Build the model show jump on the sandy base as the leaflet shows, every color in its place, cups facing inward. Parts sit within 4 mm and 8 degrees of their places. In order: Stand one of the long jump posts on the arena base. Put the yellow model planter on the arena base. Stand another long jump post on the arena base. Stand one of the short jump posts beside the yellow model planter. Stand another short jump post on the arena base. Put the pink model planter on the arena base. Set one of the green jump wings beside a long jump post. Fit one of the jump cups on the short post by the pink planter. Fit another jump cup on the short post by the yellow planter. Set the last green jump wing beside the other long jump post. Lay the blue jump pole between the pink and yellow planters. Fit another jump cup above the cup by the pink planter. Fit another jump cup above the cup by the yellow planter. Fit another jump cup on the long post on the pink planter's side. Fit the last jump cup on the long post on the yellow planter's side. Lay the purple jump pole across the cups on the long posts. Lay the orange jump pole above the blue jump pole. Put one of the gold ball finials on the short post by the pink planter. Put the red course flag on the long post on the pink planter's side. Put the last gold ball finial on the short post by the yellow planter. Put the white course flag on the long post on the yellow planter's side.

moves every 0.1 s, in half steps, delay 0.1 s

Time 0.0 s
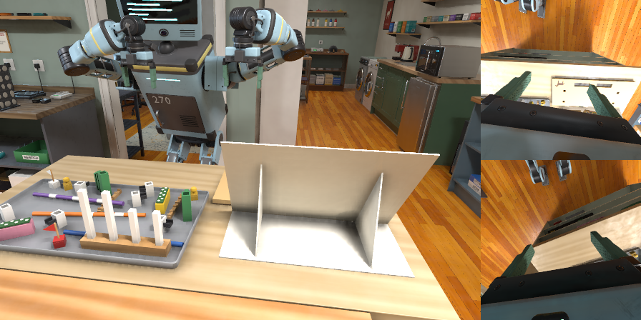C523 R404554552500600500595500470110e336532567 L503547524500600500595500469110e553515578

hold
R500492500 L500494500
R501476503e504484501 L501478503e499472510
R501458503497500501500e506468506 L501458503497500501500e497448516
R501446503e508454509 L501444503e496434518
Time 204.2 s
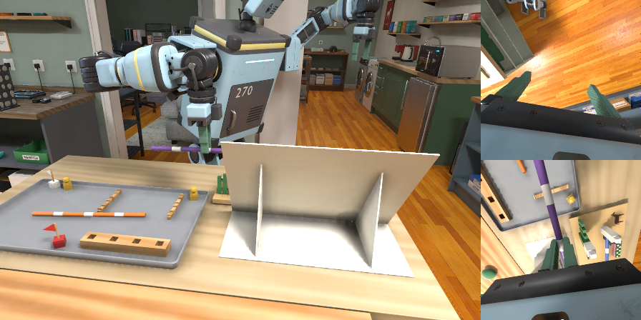C523 R483575438504600500516499599011e408530462 L631530601500600501568500573110e598489669

R627490518500498500500e613512441
R626492520498496499500
R628494522
R627498524
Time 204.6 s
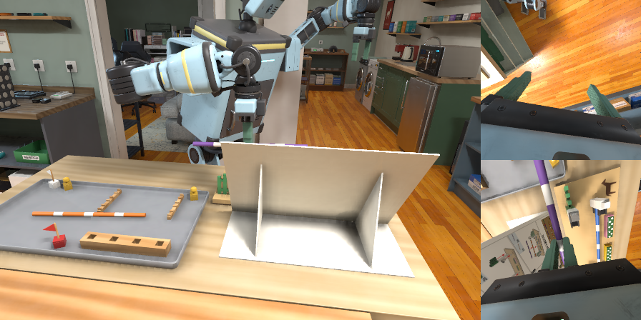C523 R510572441503600500514500599011e433534449 L631530601500600501568500573110e598489669

R624500525501498498500
R607502526
R583508522
R549520512e544502502
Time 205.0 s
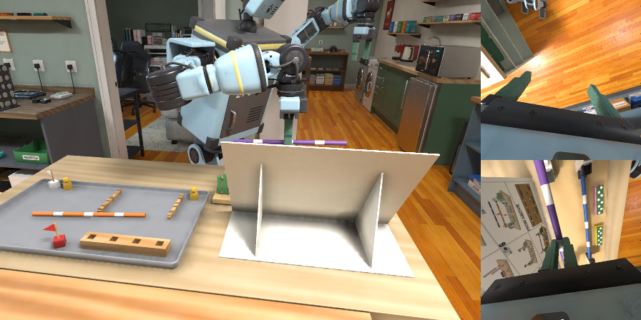C523 R536572447503600500513500599011e459535445 L631530601500600501568500573110e598489669

R520530505
R504524499
R500516500
hold
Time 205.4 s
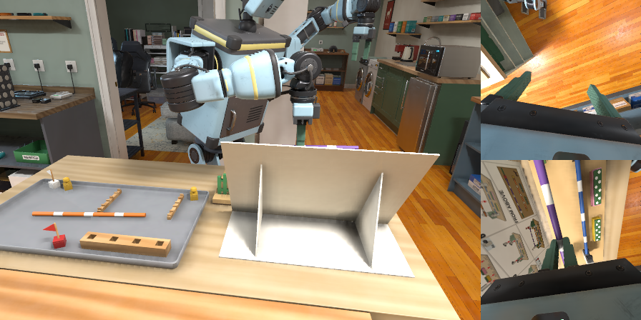C523 R543577449504600500513500599011e465537446 L631530601500600501568500573110e598489670

hold
R498500499
hold
hold
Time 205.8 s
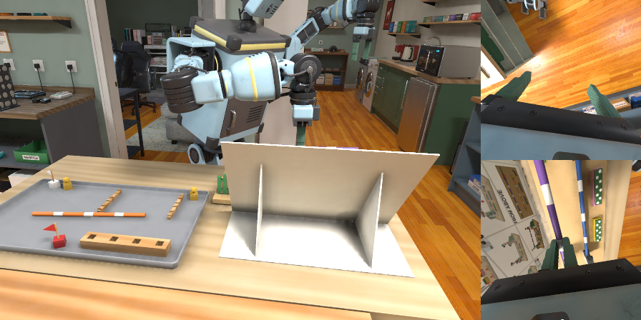C523 R543578449504600500513500599011e465537446 L631530601500600501568500573110e598489670

hold
R499504491499498502500
R496512482
R497522484
R497526490
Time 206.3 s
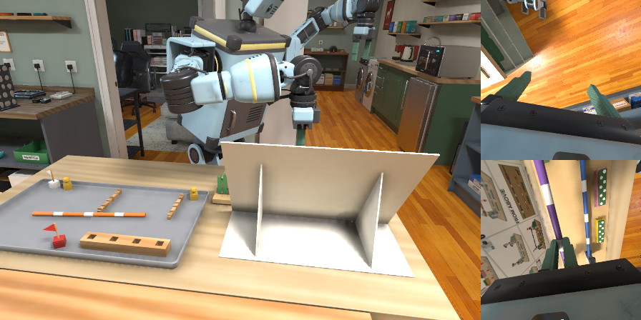C523 R542580446503600500512500599011e465537446 L631530601500600501568500573110e598489670

R499524497
R500518500
R499512502
R496508501
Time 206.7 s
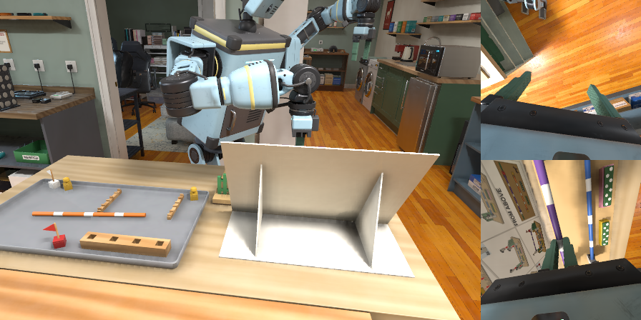C523 R542584446503600500512500599011e464539446 L631530601500600501568500573110e598489670

R496508501
R496508501
R498510499501500503500
R498512499
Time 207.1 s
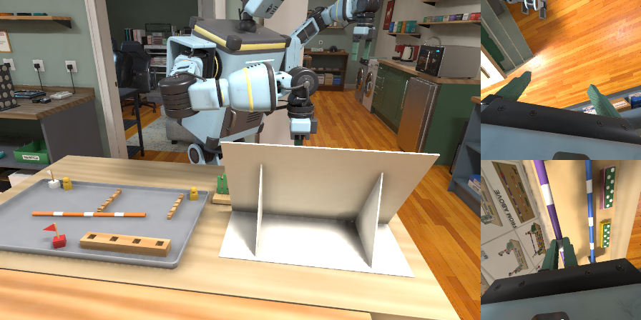C523 R541586446503600500512500599011e463540446 L631530601500600501568500573110e598489670

R500514500501500504500
R502512501500500506500
R504508501
R503504499
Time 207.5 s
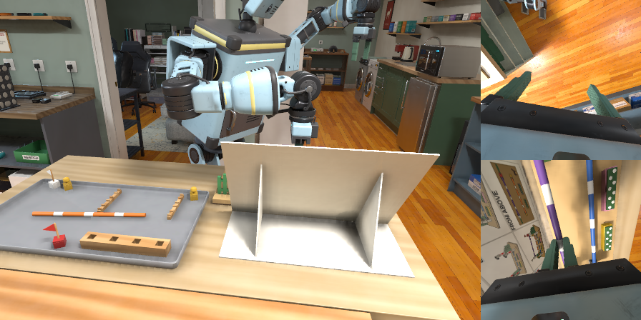C523 R541588446500600500512500599011e464541446 L631530601500600501568500573110e598489670

R501502498
hold
R500502500500500500500
hold
R500502500500500500517
hold
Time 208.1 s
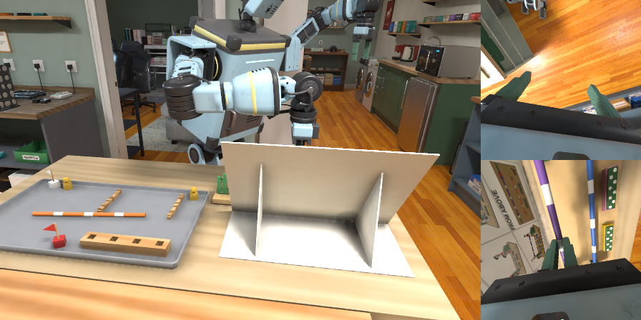C523 R542589446499600500512500599011e465541446 L631530601500600501568500573110e598489670

hold
hold
hold
hold
R500482500
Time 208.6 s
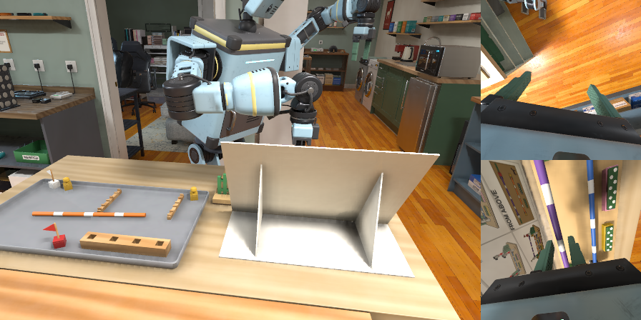C523 R542589446499600500512500599028e465541446 L631530601500600501568500573110e598489670

R496464501
R484458499
R463462496
R431462491
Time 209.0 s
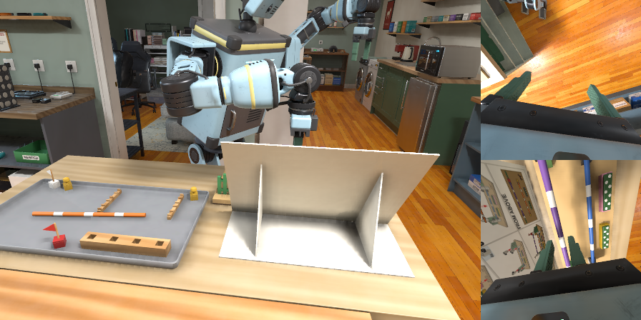C523 R540583446499600500512500599028e464539446 L631530601500600501568500573110e598489670

R403466486502498501500e406478502
R385470484
R376474486500498500500
R372480484500496500500
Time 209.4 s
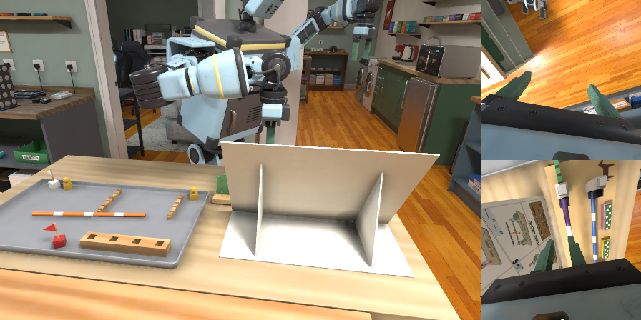C523 R518575442499600500511500599028e446535446 L631530601500600500568500573110e598489670

R372490484
R372504484500496500500
R372520484499496502500
R375530483501496503500
